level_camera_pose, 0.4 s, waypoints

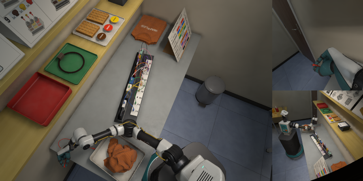R -425 1194 80, -1 64 -77, -100 0 1, 0, tips 16 37 125, 16 55 125, 6 45 65, -10 43 58, -22 41 53. Base. Camera 1352, 2 89 45, 100 -2 0
R394798270499564423400500501000t500500500i500500500m500500500r500500500l500500500 B500500500

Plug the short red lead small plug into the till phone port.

R394774270499564423400500501000t501505499i501494498
